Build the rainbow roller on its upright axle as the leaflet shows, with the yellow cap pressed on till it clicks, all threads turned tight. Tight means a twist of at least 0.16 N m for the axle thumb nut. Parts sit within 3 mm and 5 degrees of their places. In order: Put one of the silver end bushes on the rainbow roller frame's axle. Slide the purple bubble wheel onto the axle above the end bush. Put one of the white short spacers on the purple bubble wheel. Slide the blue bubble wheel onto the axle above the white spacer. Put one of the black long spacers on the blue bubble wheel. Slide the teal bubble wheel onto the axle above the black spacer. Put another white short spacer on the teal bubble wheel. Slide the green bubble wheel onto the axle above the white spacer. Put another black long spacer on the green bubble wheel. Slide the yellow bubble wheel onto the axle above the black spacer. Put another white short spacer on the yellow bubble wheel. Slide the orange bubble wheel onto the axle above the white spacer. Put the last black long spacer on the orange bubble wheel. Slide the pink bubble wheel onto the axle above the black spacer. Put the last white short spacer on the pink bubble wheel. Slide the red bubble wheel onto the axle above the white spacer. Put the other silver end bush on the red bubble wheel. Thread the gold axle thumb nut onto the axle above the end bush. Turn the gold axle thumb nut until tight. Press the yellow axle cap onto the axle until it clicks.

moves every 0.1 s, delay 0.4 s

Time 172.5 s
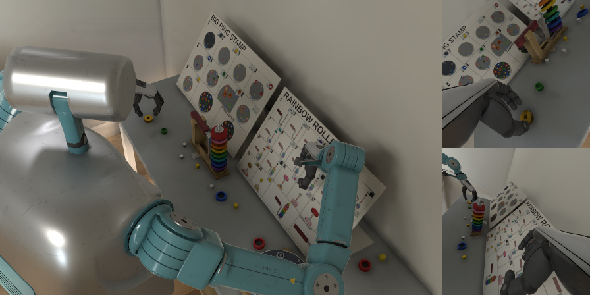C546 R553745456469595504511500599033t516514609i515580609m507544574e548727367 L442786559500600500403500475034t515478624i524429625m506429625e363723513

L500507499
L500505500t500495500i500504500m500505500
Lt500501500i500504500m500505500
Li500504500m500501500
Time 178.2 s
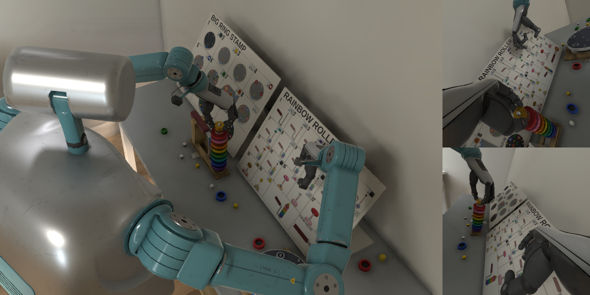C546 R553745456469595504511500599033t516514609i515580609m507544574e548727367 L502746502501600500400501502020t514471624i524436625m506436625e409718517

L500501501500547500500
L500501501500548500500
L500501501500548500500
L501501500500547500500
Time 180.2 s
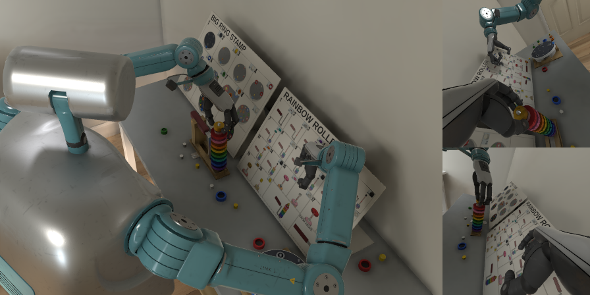C546 R553745457469595504511500599033t516514609i515580609m507544574e548727367 L501746502499600501406499533029t515476624i524432625m506431625e410716517

L501500500500444500500
L501500500500444500500
L500500500500445501500e542489482
L500500499500445501500e541465487
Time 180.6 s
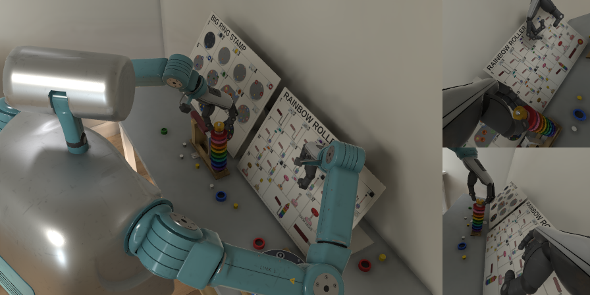C546 R553745456469595504511500599033t516514609i515580609m507544574e548727367 L501746502499600500410499456029t515476624i524431625m507431625e415717516

L500500499501445501500e540443487
L500499501501445501500e538439481
L499498502501444501500e536451473
L499498501500444501500e533467467
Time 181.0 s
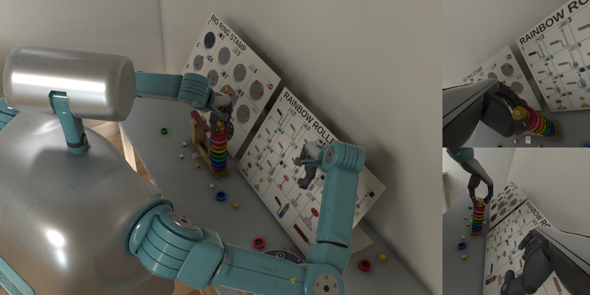C546 R553745456469595504511500599033t516514609i515580609m507544574e548727367 L502746502500600499471499404029t515476624i524431625m507431625e432712508

L500499500500446500500t500499500e530479465
L501498499501457499500t500495500i500504500m500505500e523489470
L501499500500472500500e514495478
L500500500500486500500t500495500i500504500
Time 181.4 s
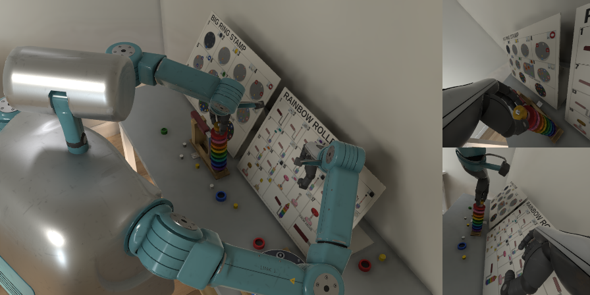C546 R553745456469595504511500599033t516514609i515580609m507544574e548727367 L501747502500600500542500409030t515476624i524431625m507431625e444694501

Lt500501500i500505500m500499500
Lt501494499i499502500m500503499
Lt502485496i499506498m499507497
Lt503479494i498508497m499510497
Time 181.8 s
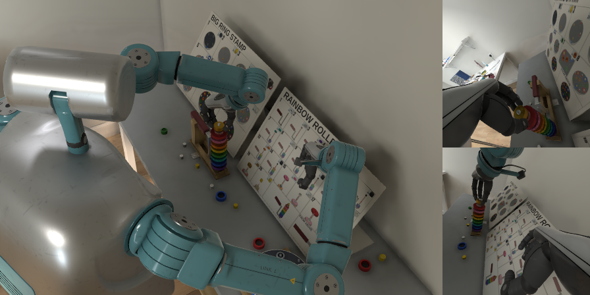C546 R553745456469595504511500599033t516514609i515580609m507544574e548727367 L502746502500600500588500452024t515473624i524434625m507434625e454688488

Lt502483495i499507497m499507497
L499500500500502500500t502483495i499508498m500508497
L499500500500508500500
L500500501500518500500e490502514
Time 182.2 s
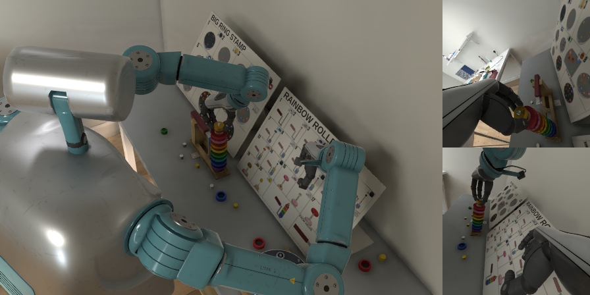C546 R553745456469595504511500599033t516514609i515580609m507544574e548727367 L502746502500600500590500456021t515472624i524435625m506435625e454688488

L500500501499535500500i498509498
L500500501499548500500t501482494i498510497m500509497
L500500501500554500500t501479493i498511497e473480527
L500500501500554500500t502477492i498512496m499510496
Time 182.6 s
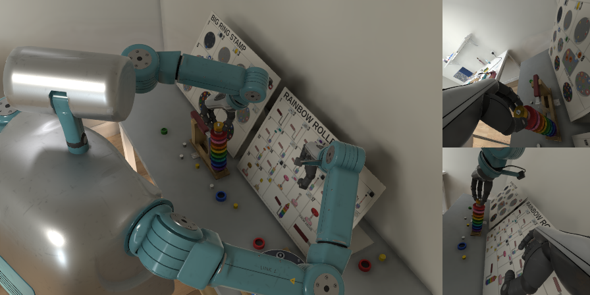C546 R553745456469595504511500599033t516514609i515580609m507544574e548727367 L502746502500600500585500448021t515471624i524435625m506435625e452688491

L499500500500554500500
L499500500499554500500t501477492
L500501500499554500500
L500500500499554500500
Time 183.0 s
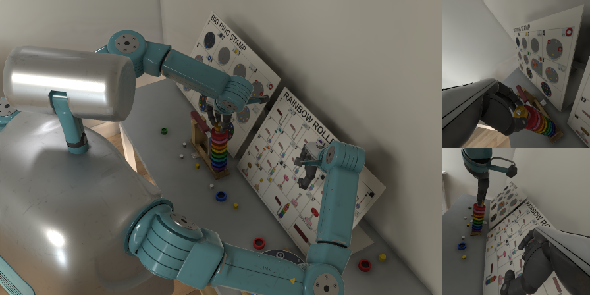C546 R553745456469595504511500599033t516514609i515580609m507544574e548727367 L502746502500600500540500408020t515471624i524435625m507436625e444683500

L500500500499555500500e457500521
L501501500499553500500
L500501500499549500500
L500501500499545500500t501480493i499511496m500508497e477504508
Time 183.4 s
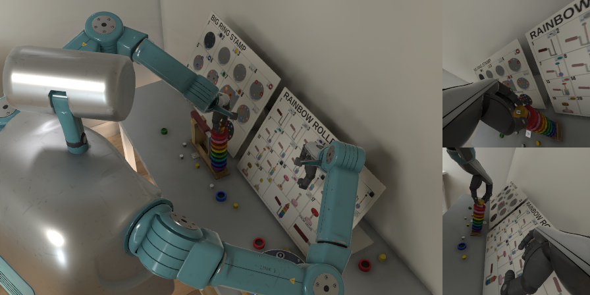C546 R553745457469595504511500599033t516514609i515580609m507544574e548727367 L502746502499600500452500413020t515470624i523435625m505436625e424680514

L501500500499535499500t500491498i500505499m500504499
L501500500500524499500t500501500i500499500m500499500
L501500500500509499500
L500500500500493500500t500501500i499498500m500498500
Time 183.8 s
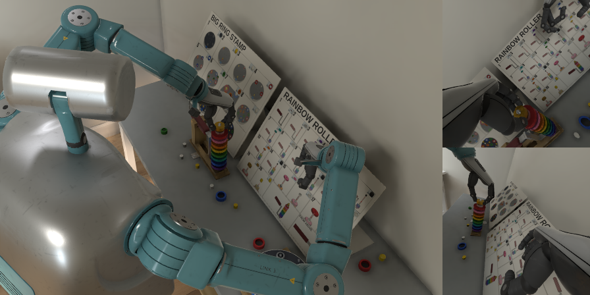C546 R553745456469595504511500599033t516514609i515580609m507544574e548727367 L501746502499600500404499471020t515471624i523435625m505436624e411681520

L500501499500477501500t500501500i500498500m500498500
L500501499500464501500t500502500i500497500m500497500
L501500500500455500500i500498500
L501499501501449500500
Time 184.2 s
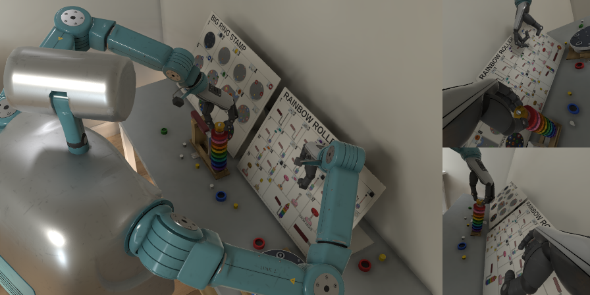C546 R553745457469595504511500599033t516514609i515580609m507544574e548728367 L502746502500600500400500496024t515473624i523434625m505435625e409682521

L500500501501446500500
L500500500501445500500e543500479
L500500500501445500500m501500500
L500500500501445501500m501499500e542505473
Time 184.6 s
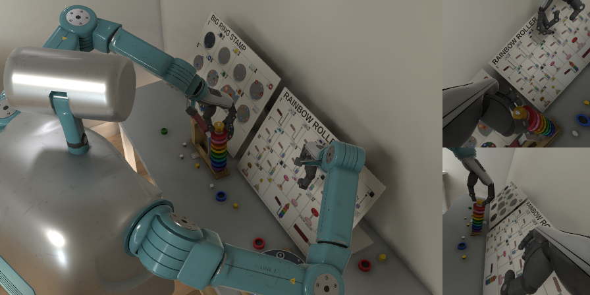C546 R553745456469595504511500599033t516514609i515580609m507544574e548728367 L502746502499600499412499452028t515475624i523431625m505432625e414681519

L500500500501445501500i501500500
L500499499501445501500e536510470
L500500499500446501500e532518471
L500500499500446501500
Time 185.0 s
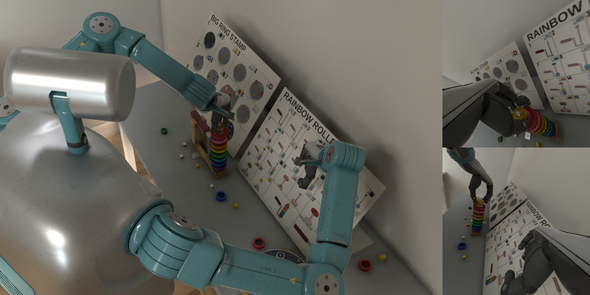C546 R553745456470595504511500599033t516514609i515580609m507544574e548727367 L502746503501600499485499401029t515475624i523431625m506432625e435682508

L499501499500452501500t500495500i500504500m500504500e525508470
L500501500501467500500i500505500e516497477
L501499501501481499500t500495500i500505500m500504500
Lt500499500i500501500m500499500
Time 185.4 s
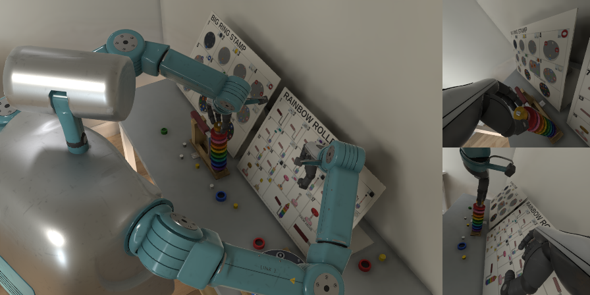C546 R553745456470595504511500599033t516514609i515580609m507544574e548727367 L502746502500600500562500421029t515475624i524431625m506431625e449689495

Lt501492498i499503499m500503499
L500500500t502484495i498507498m500507497
L500500500500500500500t503477492i498511497m499512496
hold
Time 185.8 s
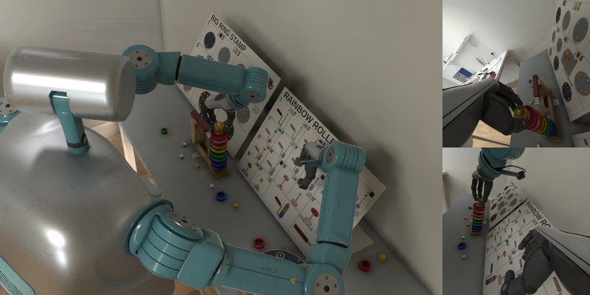C546 R553745456469595504511500599033t516514609i515580609m507544574e548727367 L502746502500600500589500455024t515472625i524434626m506433625e454689488

Lt503478493i498512497m499512496
L499500500500502500500
L499500500500509500500i498511496
L500500500500520500500e492498513
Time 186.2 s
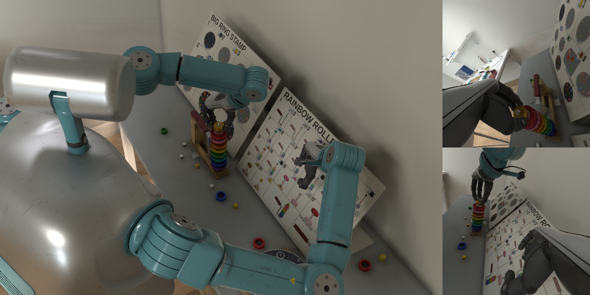C546 R553745456469595504511500599033t516514609i515580609m507544574e548727367 L502746502500600500590500456020t515470624i524435625m506434625e454689488

L500500500500537500500e483496523
L500500501500549500500
L500500501500553500500e472479527
L500500500500554500500t500478492i499511497m500509496
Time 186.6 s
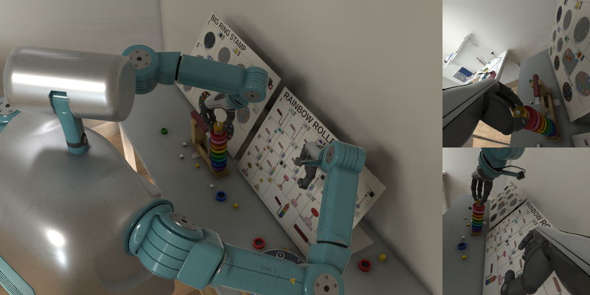C546 R553745456469595504511500599033t516514609i515580609m507544574e548727367 L501746502500600500585500447020t516470624i523436625m506435625e452688491

L500500500499554500500
L500500500499554500500
L500500500499554500500
L500500500499554500500
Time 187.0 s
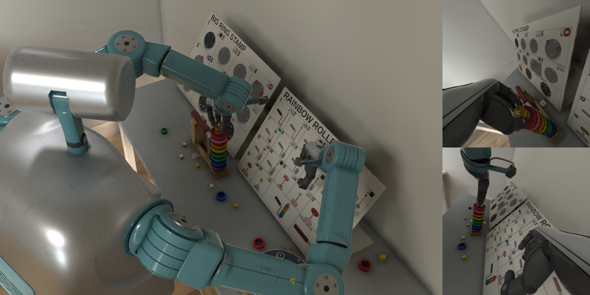C546 R553745456469595504511500599033t516514609i515580609m507544574e548727367 L502746502500600500538500408020t516470624i523436625m505436625e444684500

L500500500499555500500e456499521
L500500500500553500500
L500500500499548499500
L500500500499544500500t500482494i499510497
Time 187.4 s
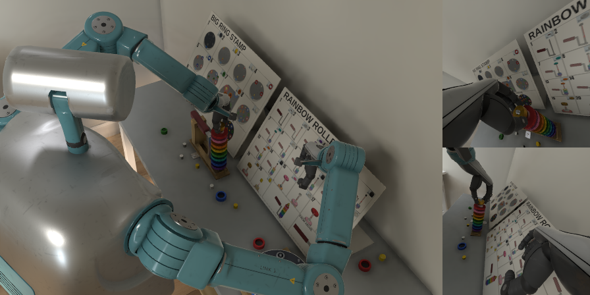C546 R553745456469595504511500599033t516514609i515580609m507544574e548727367 L502746502499600500450500413020t516470624i524435625m506435625e424680515

L501500501499534499500t500492498i499504499m500504499e487502504
L501500500500523499500t500501500i500499500m500499500
L501500500500507500500t500501500i500498500
L500500500500492500500t500501500i500498500m500498500
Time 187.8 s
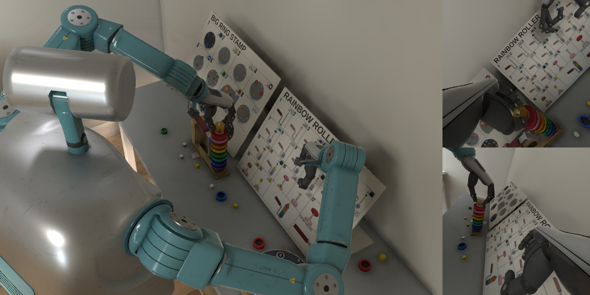C546 R553745457469595504511500599033t516514609i515580609m507544574e548727367 L501746502499600500404499472020t515470624i524436625m506435625e410681520

L500501499500476501500t500501500i500497500m500498500
L500500500500462501500t500502500i500497500m500497500
L500500500500454500500
L501500500501449500500m500499500
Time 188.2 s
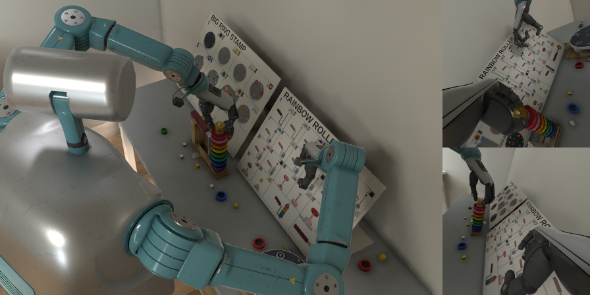C546 R553745457469595504511500599033t516514609i515580609m507544574e548727367 L502746502500600500400500496024t515472624i524434625m506433625e409681520

L501500500501446500500m500501500
L500500500501445500500
L500500500501445500500t500501500e543505476
L500500500501445501500
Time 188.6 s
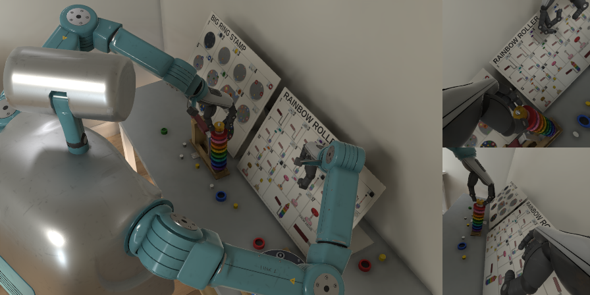C546 R553745456469595504511500599033t516514609i515580609m507544574e548727367 L501746502499600499418499442028t515474624i524431625m506430625e418680517

L500500500501445501500e538510472
L499500500500445501500e536508470
L500500499500446501500m501499500e531518471
L500500499500446501500e529519470
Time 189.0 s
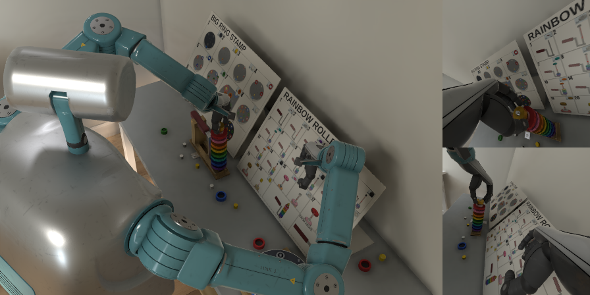C546 R553745456470595504511500599033t516514609i515580609m507544574e548727367 L502746502501600499476499403028t515475624i524431625m506431625e431681510

L499502499500453501500t500495500i500505500m501504500e524506470
L500500500501468500500
L500499500501483500500i500505500m500505500e509499487
L500500500500493500500i499502499m500501499
